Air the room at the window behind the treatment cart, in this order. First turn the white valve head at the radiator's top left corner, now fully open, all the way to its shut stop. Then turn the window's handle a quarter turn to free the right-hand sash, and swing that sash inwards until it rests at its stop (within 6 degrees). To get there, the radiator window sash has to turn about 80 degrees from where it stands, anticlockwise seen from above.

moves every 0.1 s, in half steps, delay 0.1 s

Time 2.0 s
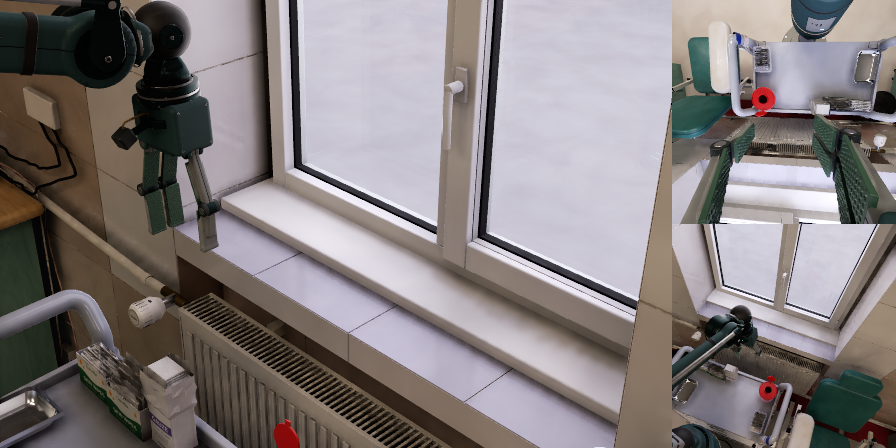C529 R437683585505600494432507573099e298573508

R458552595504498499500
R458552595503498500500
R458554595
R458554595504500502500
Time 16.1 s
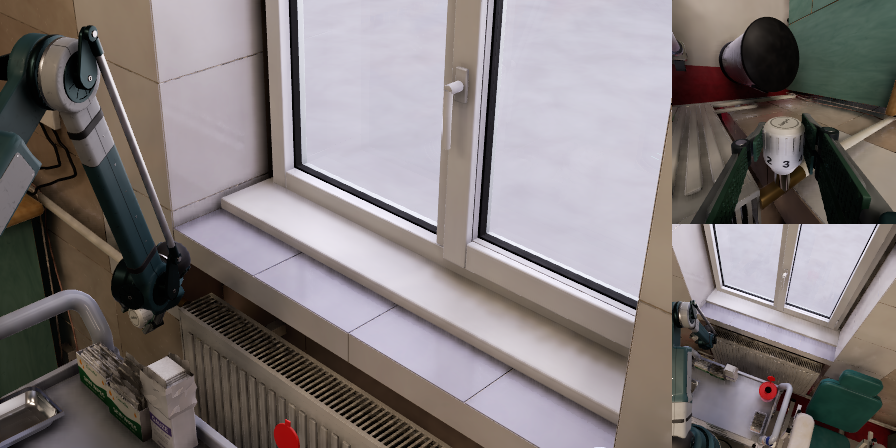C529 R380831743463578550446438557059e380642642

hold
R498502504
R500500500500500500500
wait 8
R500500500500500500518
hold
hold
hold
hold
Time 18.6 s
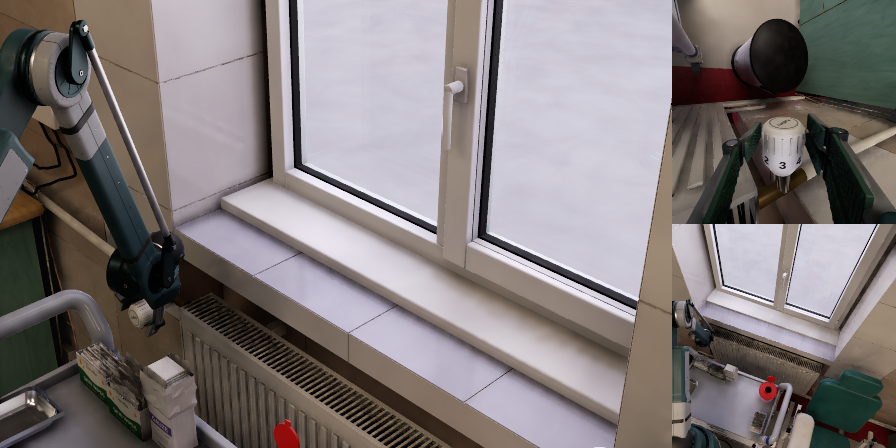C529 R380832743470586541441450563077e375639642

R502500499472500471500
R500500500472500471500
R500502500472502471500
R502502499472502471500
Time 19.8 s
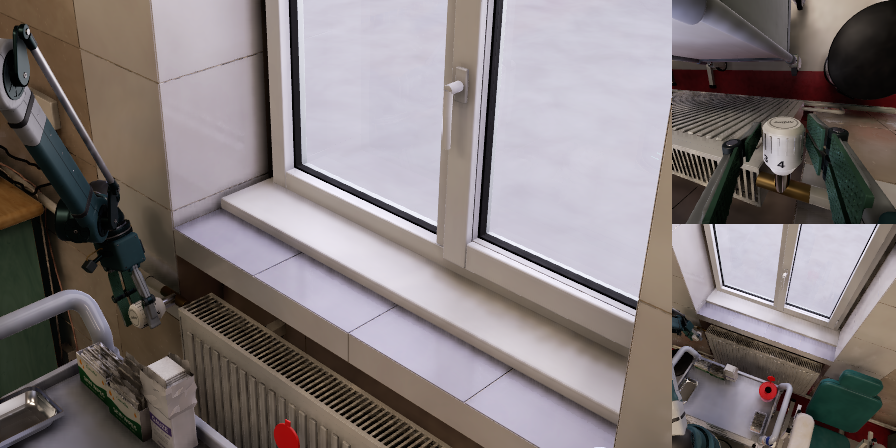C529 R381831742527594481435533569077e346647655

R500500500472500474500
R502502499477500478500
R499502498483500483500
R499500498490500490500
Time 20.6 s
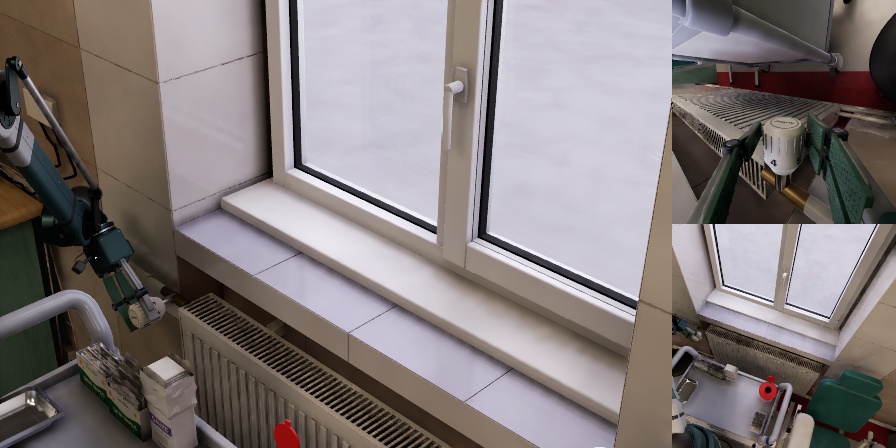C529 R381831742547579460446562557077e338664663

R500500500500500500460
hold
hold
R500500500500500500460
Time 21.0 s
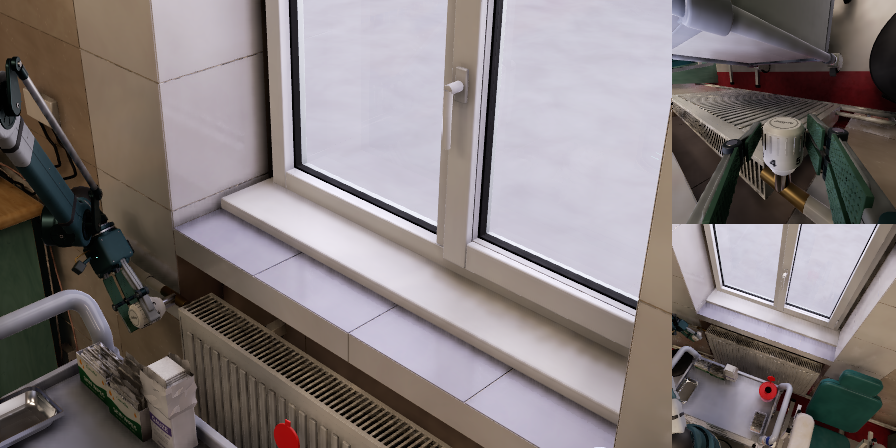C529 R381831742547578459446562557072e338664663

R500500500500500500490
R500500500500500500490
R500500500504500502490
R500500500510500510500
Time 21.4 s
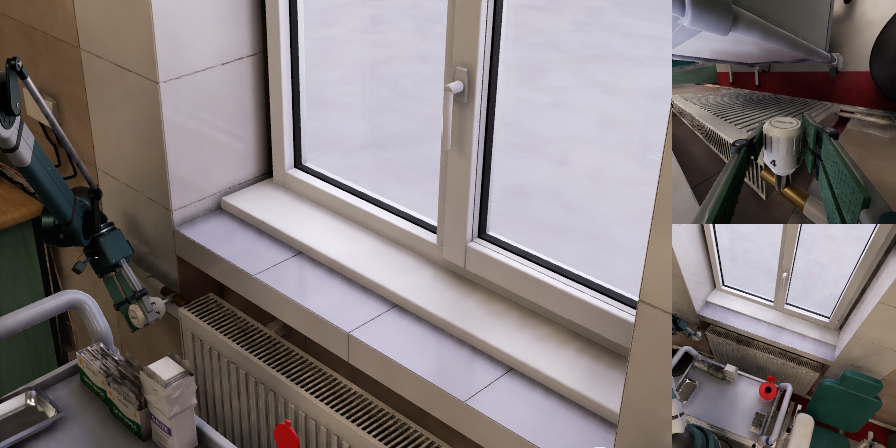C529 R381831742547578460446562557059e338664663

R500502503519500518500
R500502503526500523500
R500502503528500526500
R500502503528500526500
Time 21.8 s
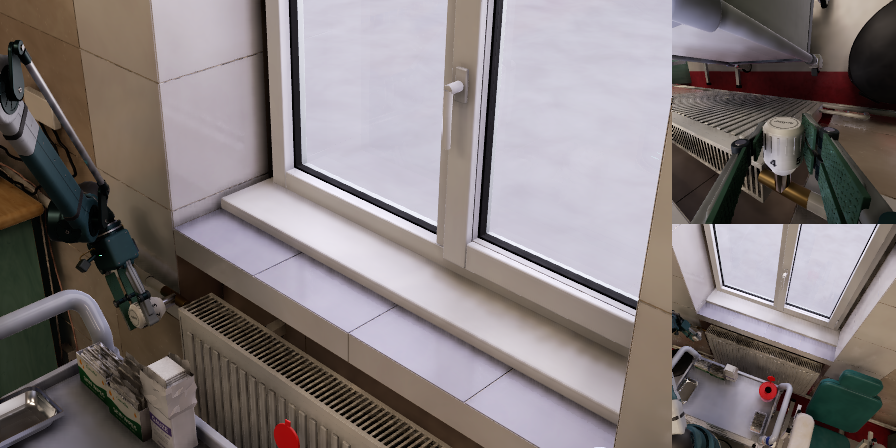C529 R381831742535589472439545565059e342655659

R500502503527500524500
R500502503526500523500
R500502503527500524500
R500502503527500524500
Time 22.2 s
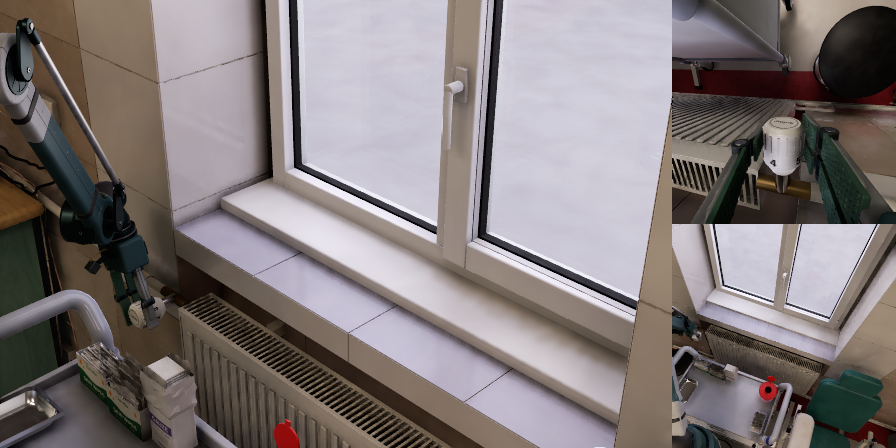C529 R380831742516598492433517572059e350643652

R500502503527500524500
R498502504526500523500
R498502504526500523500
R498502504527500524500
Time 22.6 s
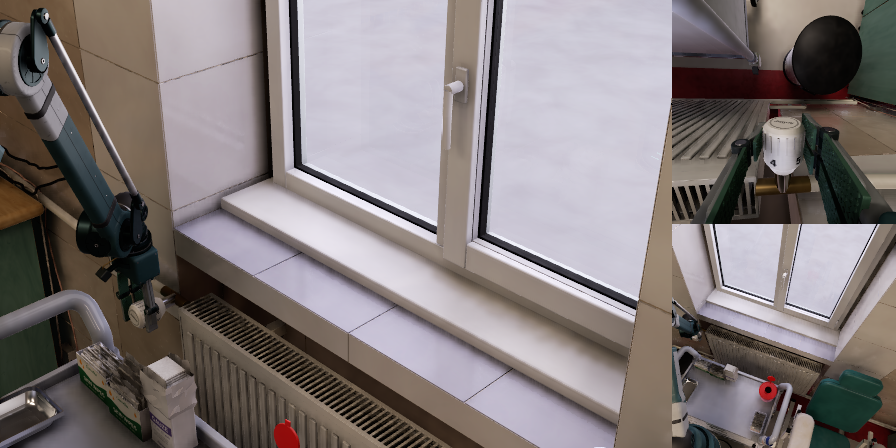C529 R380831742496599514432487572059e359636646

R498502504527500524500
R498502504524500524500
R498502504524500524500
R498502504526500526500
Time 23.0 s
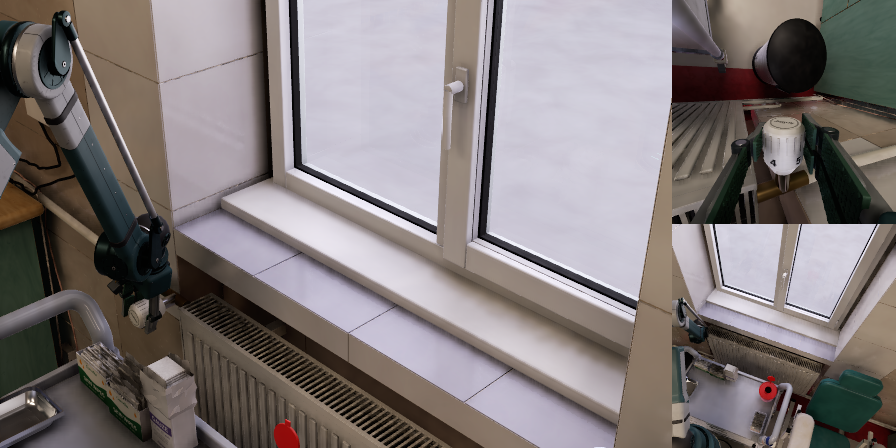C529 R380831742478591534437460566059e369636642

R498502504523502522500
R498502504518502519500
R498500504514502514500
R498502504512504511500
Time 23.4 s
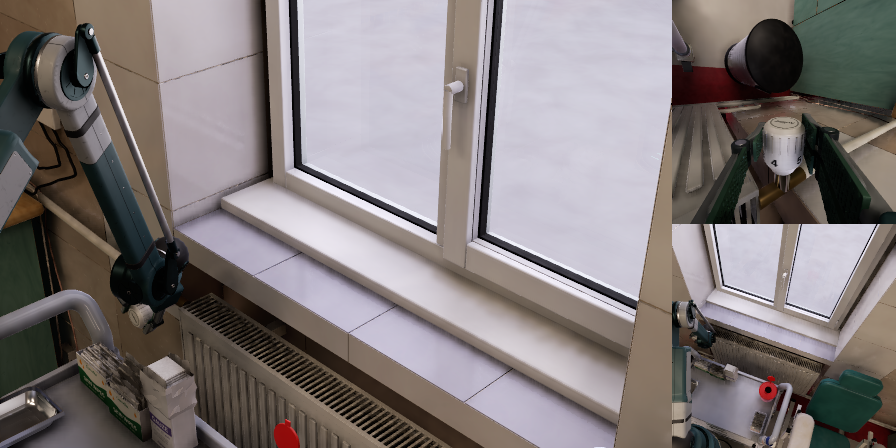C529 R380831743464581547444441558059e378641642

hold
hold
R500500500500500500500
hold
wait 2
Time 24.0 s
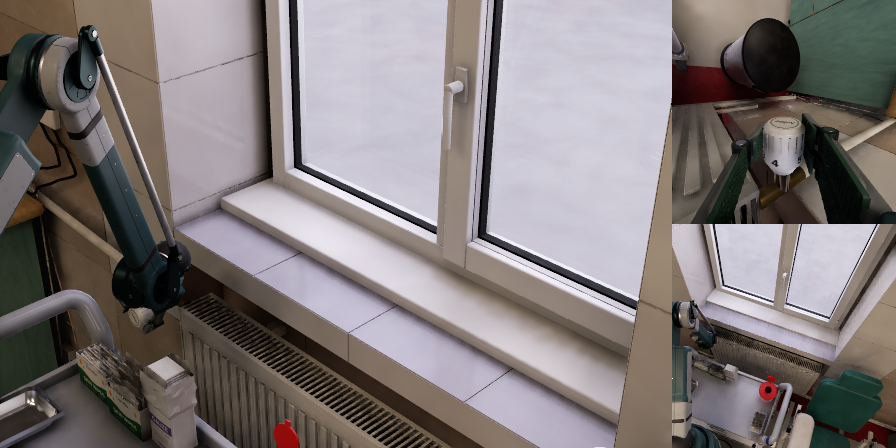C529 R380831743463580548444440557058e380642642

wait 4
R500500500500500500524
hold
hold
hold
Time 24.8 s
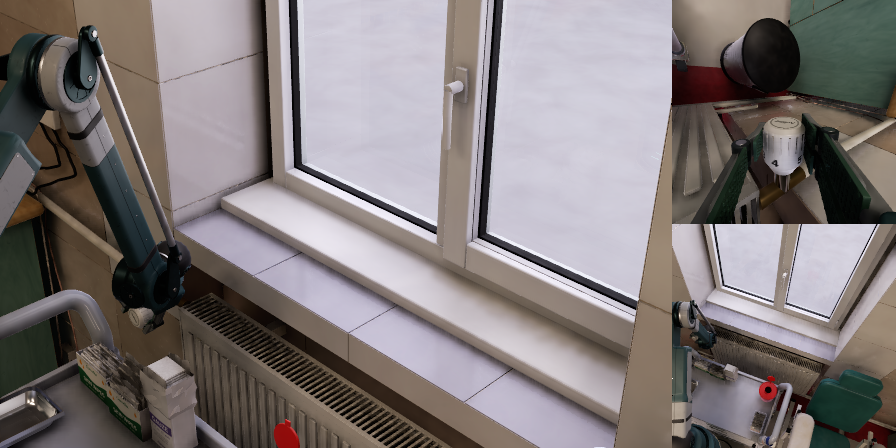C529 R380831743463580548444440557061e380642642

hold
hold
hold
R508484491505502506500
R517462479505504506500
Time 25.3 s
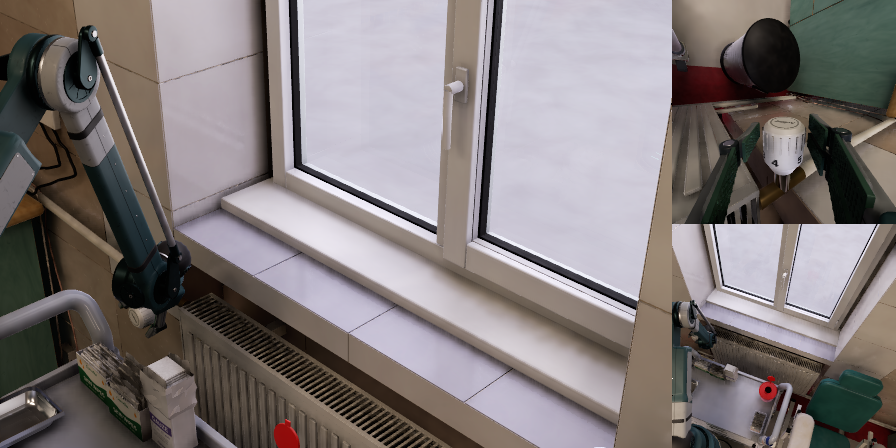C529 R380831743463579548444440557083e380642642

R528438465
R536424458502500499500
R545418454502500496500
R547416452501502494500
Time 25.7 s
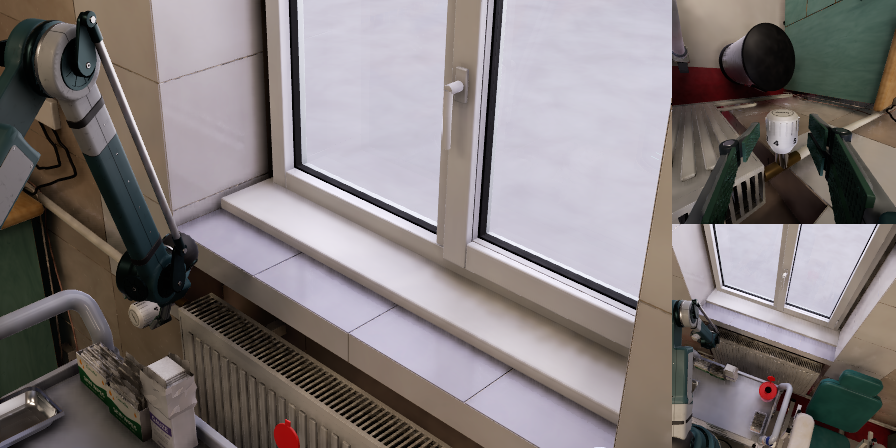C529 R386819736463578551447437557083e382631633

R549416456501504492500
R552418456503504488500
R552420456503504485500
R555420456503506485500
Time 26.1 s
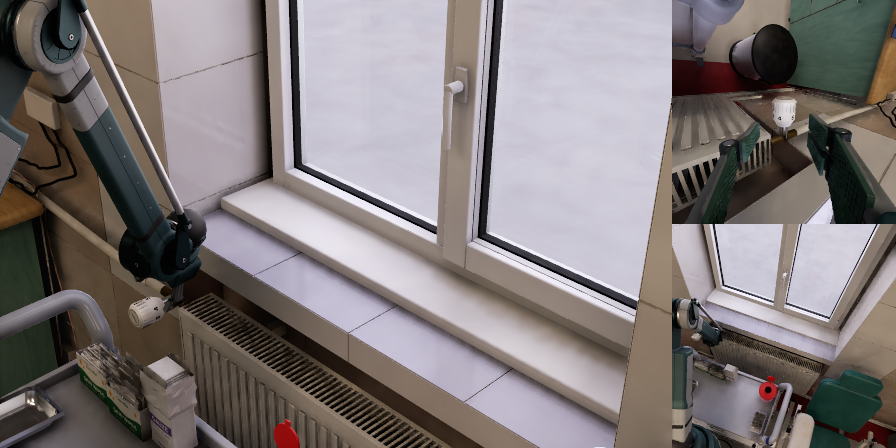C529 R397800726469579552444440557083e381614618

R557420459502506483500
R560422460502506483500
R561422461503506482500
R563422460503506482500
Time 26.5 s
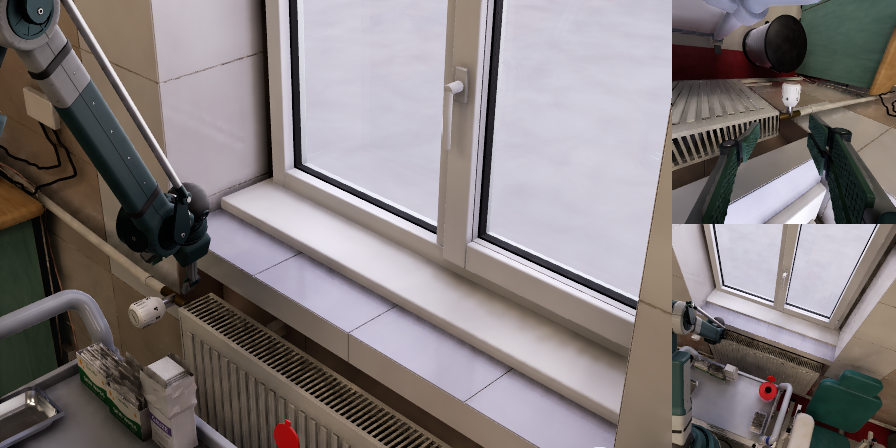C529 R409782717480582553439447559083e377599601

R561422461503506482500
R564424462504506479472
R565426463504506479500
R565426463504508479500
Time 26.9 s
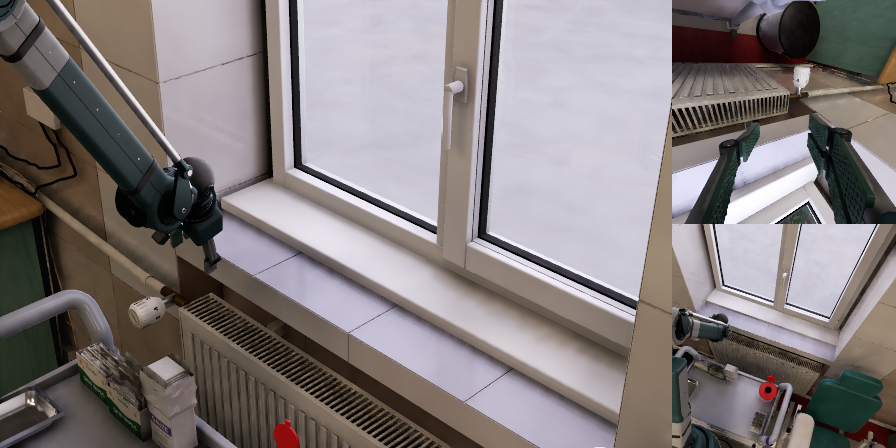C529 R423765708492583555434454560083e370588584

R571426464504508479500
R568426463504508479500
R572428465504508479500
R572428465504506479500
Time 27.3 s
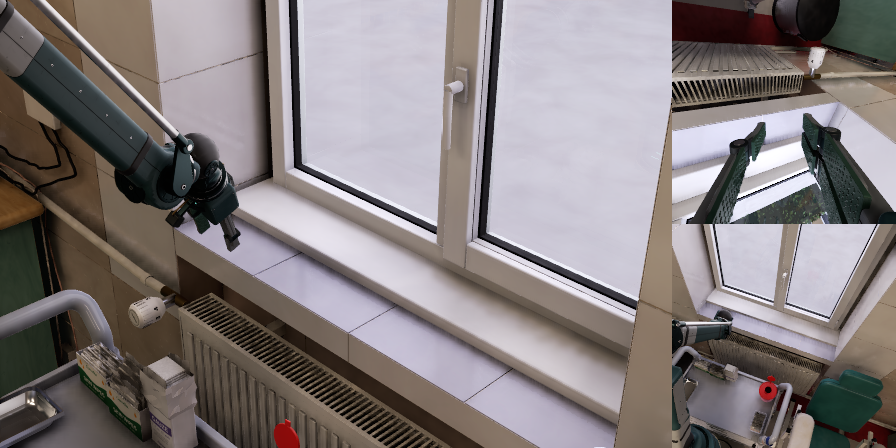C529 R438749699506582556431462562054e364580569

R573428467504506479500
R573428467502508478500
R575430468504508476500
R577430469504508476500
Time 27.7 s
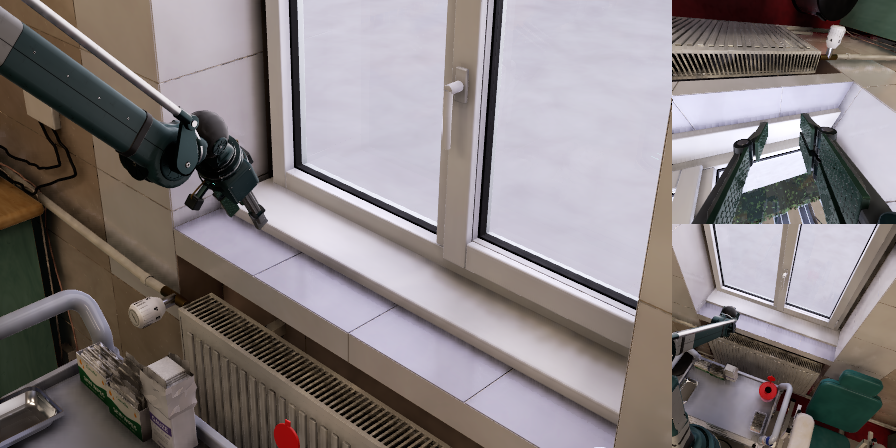C529 R453733692519580557429471564055e358575558

R579432470504508479500
R580432472504508479500
R582432471502508478500
R581434473502506478500
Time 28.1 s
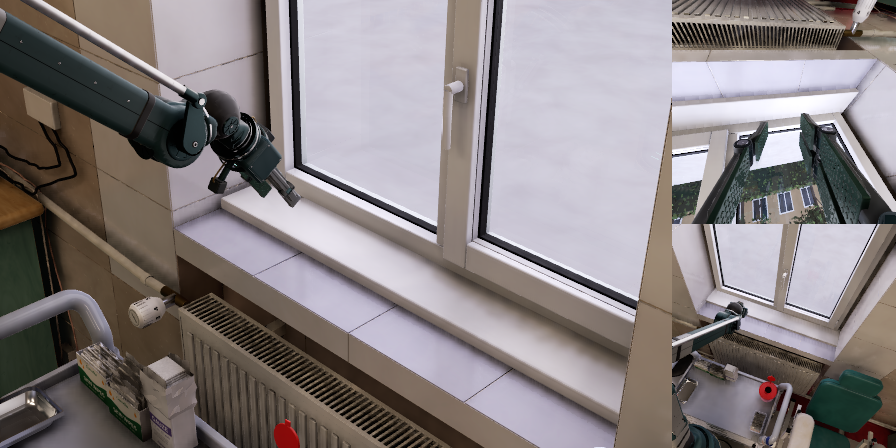C529 R470717685532576557428480567055e353573550

R585436475504506479500
R588436476504508479500
R588438478504508479500
R590440482504506479500
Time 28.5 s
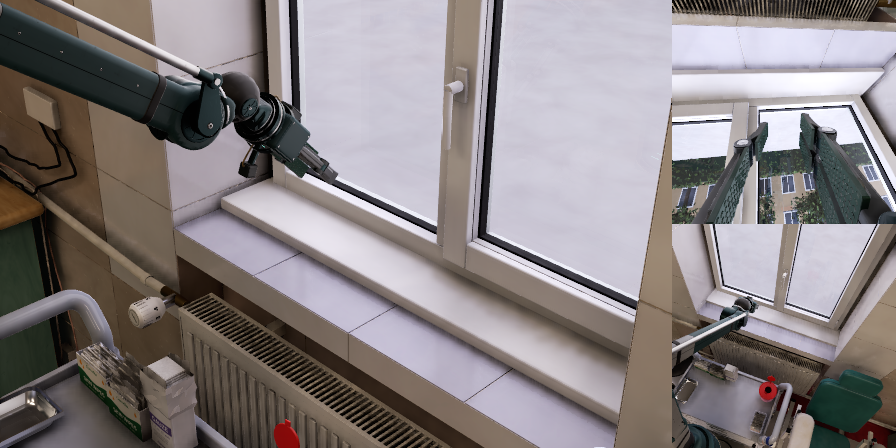C529 R488703679544570557429489569055e352572546

R593444485504506479500
R594446489503506482500
R597452494503506485500
R601458498502506486500
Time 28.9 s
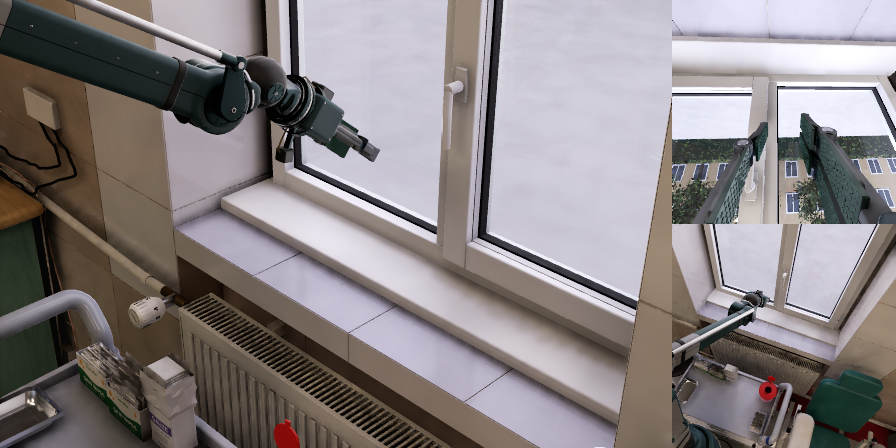C529 R508690676553563556430496571055e355573546

R603468510
R603480520
R596500531502502496500
R581514537
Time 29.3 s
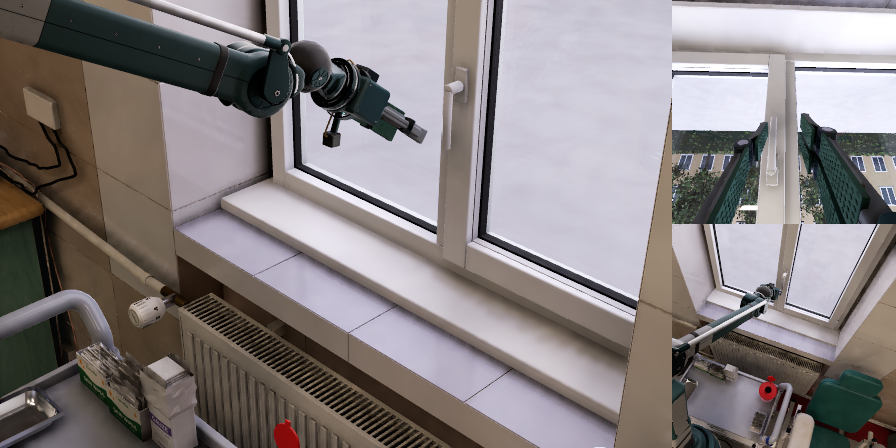C529 R530683678557561555431499572055e366576551

R564522536
R550526534
R534524529
R523522522
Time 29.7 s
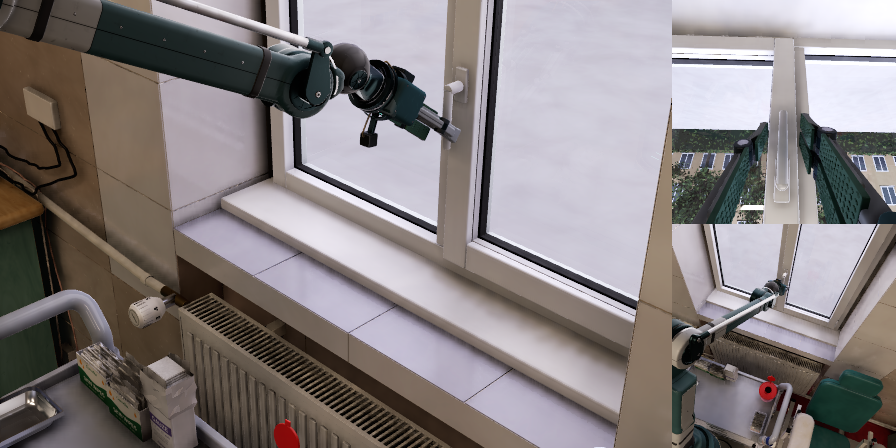C529 R545687685558560555431500573055e379582560

R513514513
hold
hold
R500500500500500500460
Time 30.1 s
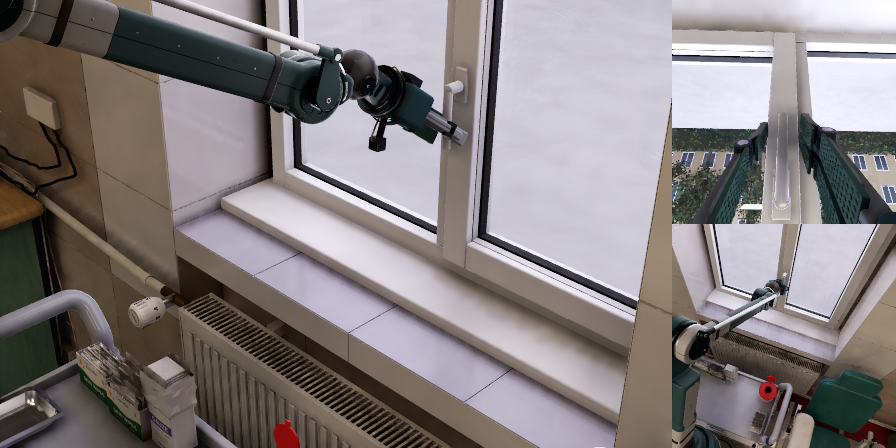C529 R548690688559559555431500573055e382584563

R500500500500500500460
R502500499500500500460
R502500499500500500460
R500500500500500500466
hold
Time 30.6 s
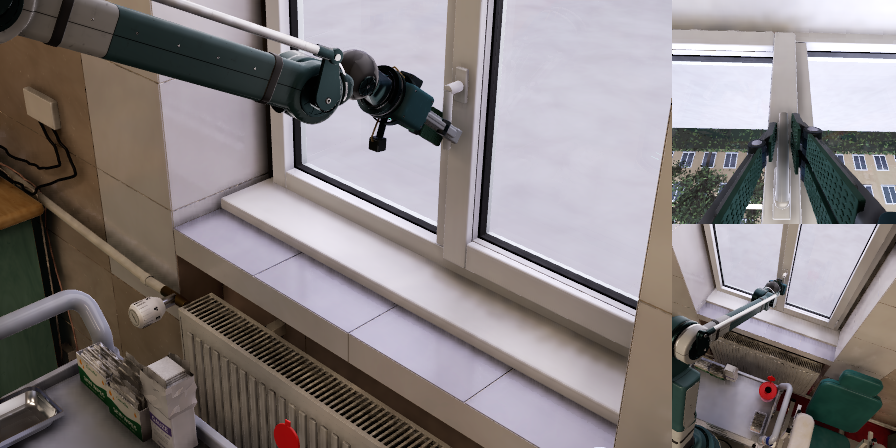C529 R548690688559559555432500573017e382584563

hold
hold
hold
R503498497495500494500
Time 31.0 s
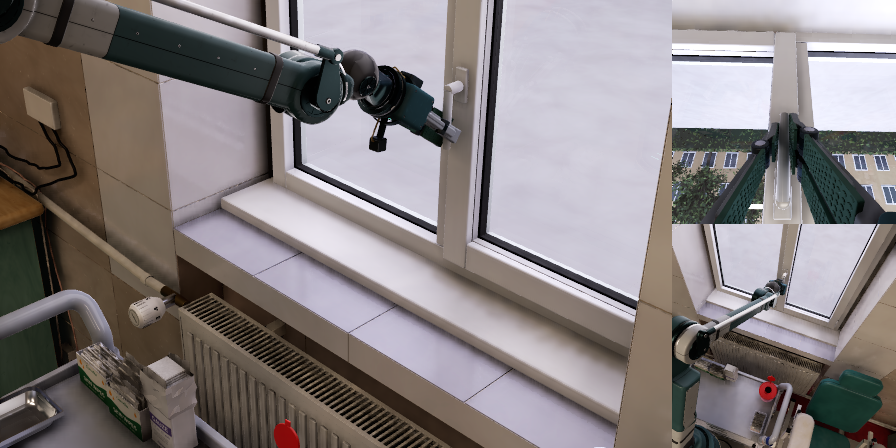C529 R548690688559559555432500573016e382584563

R509498492486500486500
R516496485477500478500
R521494478468500469500
R522492477465500466500
